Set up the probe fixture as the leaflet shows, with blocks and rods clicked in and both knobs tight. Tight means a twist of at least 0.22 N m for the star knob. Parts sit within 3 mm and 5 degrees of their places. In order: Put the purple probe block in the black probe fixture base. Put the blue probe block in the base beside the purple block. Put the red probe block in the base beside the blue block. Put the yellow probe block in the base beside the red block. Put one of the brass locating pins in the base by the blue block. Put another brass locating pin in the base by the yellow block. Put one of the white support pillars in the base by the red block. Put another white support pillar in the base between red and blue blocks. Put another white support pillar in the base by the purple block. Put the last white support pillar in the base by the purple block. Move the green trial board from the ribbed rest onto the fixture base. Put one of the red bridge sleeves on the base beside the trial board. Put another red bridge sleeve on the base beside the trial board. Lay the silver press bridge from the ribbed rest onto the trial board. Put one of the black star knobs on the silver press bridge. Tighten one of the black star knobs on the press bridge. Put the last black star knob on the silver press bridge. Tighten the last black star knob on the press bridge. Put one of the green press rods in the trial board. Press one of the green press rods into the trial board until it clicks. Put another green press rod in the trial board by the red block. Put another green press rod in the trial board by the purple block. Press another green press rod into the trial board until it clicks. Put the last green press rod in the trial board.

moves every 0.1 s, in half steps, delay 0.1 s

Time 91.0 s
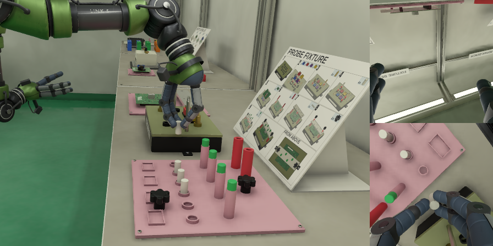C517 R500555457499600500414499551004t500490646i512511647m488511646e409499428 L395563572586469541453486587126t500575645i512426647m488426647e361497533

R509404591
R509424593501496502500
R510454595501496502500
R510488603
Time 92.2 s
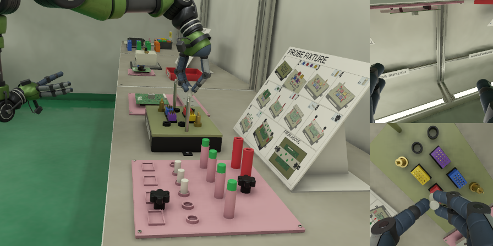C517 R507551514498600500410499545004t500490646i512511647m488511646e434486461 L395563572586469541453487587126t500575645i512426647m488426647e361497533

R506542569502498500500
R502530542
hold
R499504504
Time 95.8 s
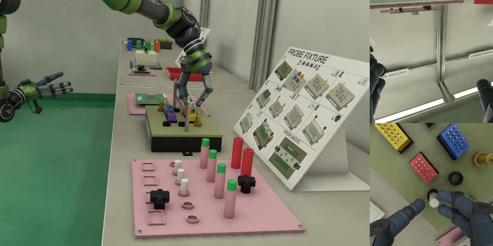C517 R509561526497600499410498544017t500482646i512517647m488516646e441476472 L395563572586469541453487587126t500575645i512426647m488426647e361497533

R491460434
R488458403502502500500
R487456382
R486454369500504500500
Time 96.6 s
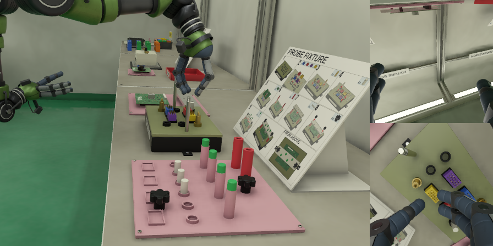C517 R505547489497600501411497546017t500482646i512517647m488516646e424495443 L395563572586469541453486587126t500575645i512426647m488426647e361497533

R485474365500504500500
R485498367500504500500
R486526371498504500500
R486550377499504498500
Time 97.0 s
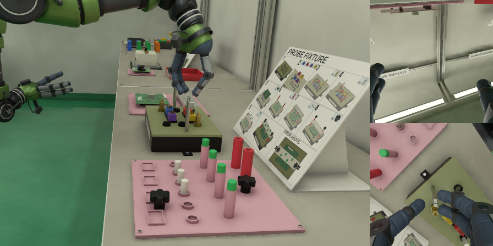C517 R503545467498600501412497548017t500482646i512517647m488516646e415498432 L395563572586469541453486587126t500575645i512426647m488426647e361497533

R487568382499504498500
R487576384500504498500
R486576386500504500500
R487572390
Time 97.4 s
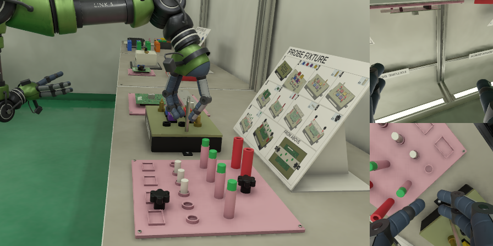C517 R501557447498600502414497550017t500482646i512517647m488516646e406499426 L395563572586469541453486587126t500575645i512426647m488426647e361497533

R488562405
R491548426499502498500
R493532453
R497516477
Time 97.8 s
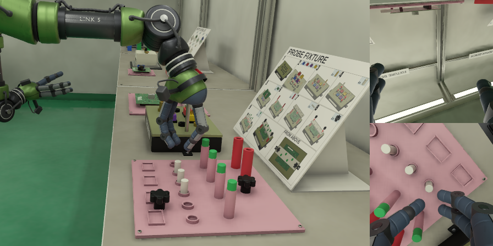C517 R500567432498600502414498551017t500482646i512517647m488516646e402499425 L395563572586469541453486587126t500575645i512426647m488426647e361497533

hold
R499502498
hold
hold
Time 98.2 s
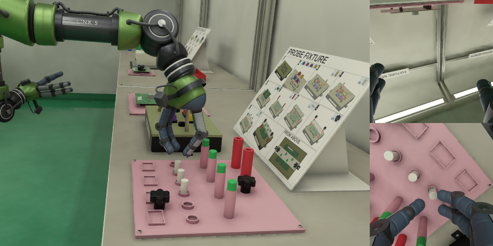C517 R500567432499600501414498551017t500482646i512517647m488516646e402499425 L395563572586469541453486587126t500575645i512426647m488426647e361497533

R498508500
R498518500
R500528500
R500534500
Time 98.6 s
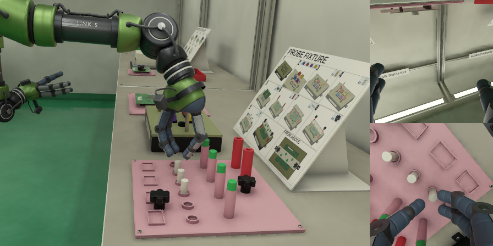C517 R500571432499600501414498551017t500482646i512517647m488516646e402499425 L395563572586469541453486587126t500575645i512426647m488426647e361497533

R500530500
R498524500
R500514500
hold
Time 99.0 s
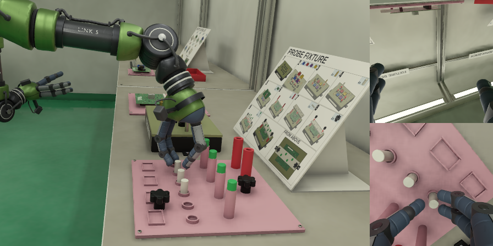C517 R500575432498600501414498551017t500482646i512517647m488516646e403499425 L395563572586469541453486587126t500575645i512426647m488426647e361497533

hold
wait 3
Rt500506500i500494500m500496501
hold
Rt500506500i500494500m500495500
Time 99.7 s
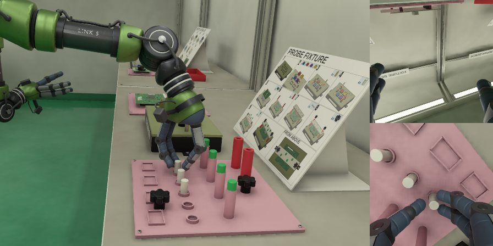C517 R500575432499600501414498551010t500486646i512513647m488514647e403499425 L395563572586469541453486587126t500575645i512426647m488426647e361497533

Rt500506499i500494499m500494499
Rt500506499i500494499m500494499
Rt500502499i500498499m500498499
Rt500504498i500497499m500498499
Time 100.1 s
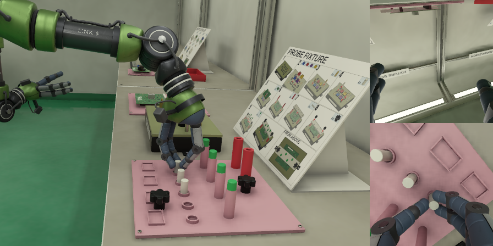C517 R500575432499600501414498551004t500489646i512510647m488511647e403499425 L395563572586469541453486587126t500575645i512426647m488426647e361497533

hold
R498490501
R497476503m500497499
R498462518
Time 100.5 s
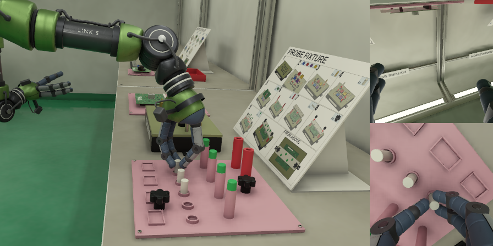C517 R500572432499600501414498551004t500490645i512510647m488511647e403499425 L395563572586469541453486587126t500575645i512426647m488426647e361497533

R498454541500502500500
R499444566
R497434588
R496428604500502502500
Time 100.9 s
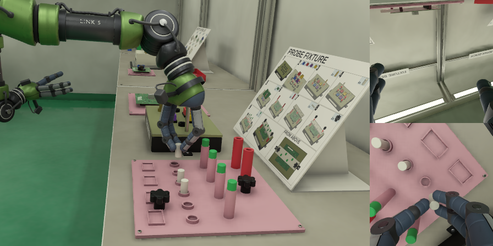C517 R500564441499600501415499552004t500490645i512510647m488511647e403499425 L395563572586469541453486587126t500575645i512426647m488426647e361497533

R496424612
R496424612500504502500
R496424612502504500500
R495430614502504500500
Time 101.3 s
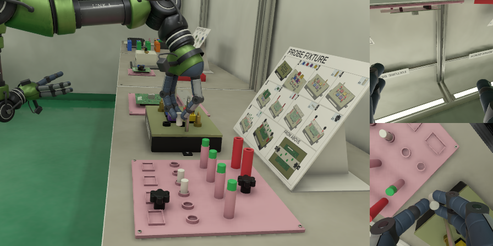C517 R499550463499600501416499554004t500490645i512510647m488511647e409499429 L395563572586469541453487587126t500575645i512426647m488426647e361497533

R495438616502504500500
R496460618500504502500
R495490622500504502500
R494518626500504502500
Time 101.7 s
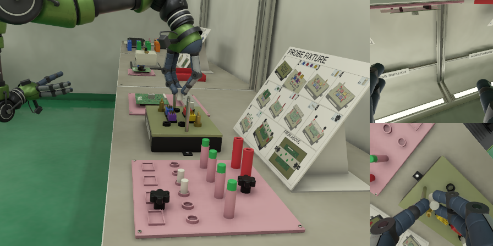C517 R498545484499600500417499556004t500490645i512510647m488511647e417497437 L395563572586469541453487587126t500575645i512426647m488426647e361497533

R494532626502504500500
R494540626502504500500
R494542626502504500500
R495542624
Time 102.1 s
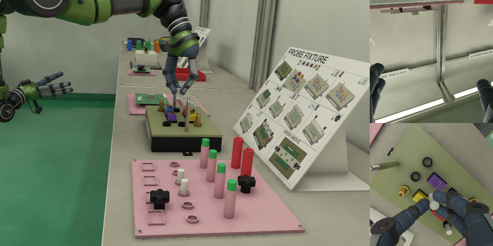C517 R498551503498600500418498558004t500490645i512510647m488511647e425493450 L395563572586469541453487587126t500575645i512426647m488426647e361497533

R494542618
R495536599502502499500
R494530575
R495520546 L499498498
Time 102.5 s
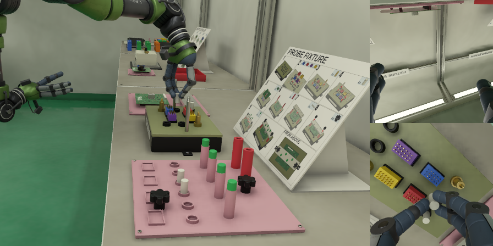C517 R497558522498600500419498559004t500490645i512510647m488511647e432485464 L395563572586470541453487587126t500575645i512426647m488426647e361497533

R497510522
R499502506500500500500t500502499i500496498
hold
hold
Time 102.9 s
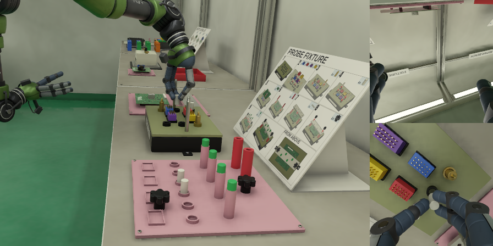C517 R497559524498600501419498559004t500489646i512510647m488511647e433483467 L395563572586469541453487587126t500575645i512426647m488426647e361496533

hold
hold
R499504498502500500500
R497508495503500503500
R498512493505500503500
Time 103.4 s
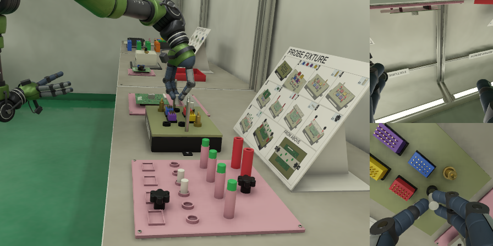C517 R497559524498600501419498559004t500489646i512510647m488511647e433483467 L395563572586469541453487587126t500575645i512426647m488426647e361496533

R498512493505500503500
R499512496
R499512498
R498512500
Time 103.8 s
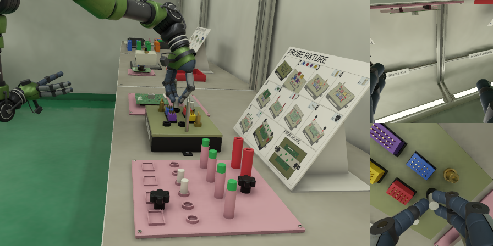C517 R497562524496600503419495559004t500489646i512510647m488511647e433483466 L395563572586469541453487587126t500575645i512426647m488426647e361496533

R498512500
R498512500
R499512498
hold
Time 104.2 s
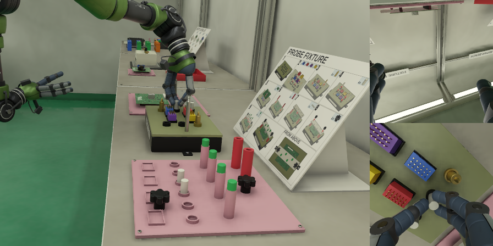C517 R497564524496600503419495559004t500489646i512510646m488511647e434483467 L395563572586469541453487587126t500575645i512426647m488426647e361496533

hold
hold
Ri500498499m500498499
Rt500501500i500499500m500499500
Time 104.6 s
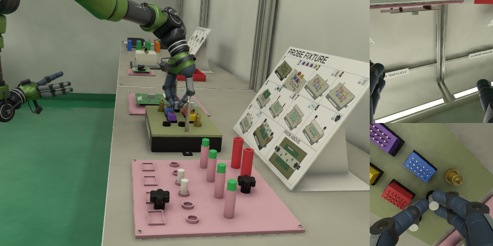C517 R497565524496600503419495559005t500489646i512510647m488511647e434483467 L395563572586469541453487587126t500575645i512426647m488426647e361496533

Rt500499500i500501500m500501500
Rt500498500i500502500m500502500
Rt500496500i500504500m500504500
Rt500495500i500505500m500505500
Ri500505500m500505500
Rm500503500
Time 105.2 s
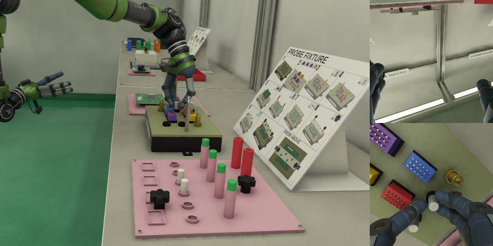C517 R497565524496600503419495559014t500484646i512515646m488516647e434483467 L395563572586469541453487587126t500575645i512426647m488426647e361496533

R499496498m500501500
R499482498
R497466495
R499456479
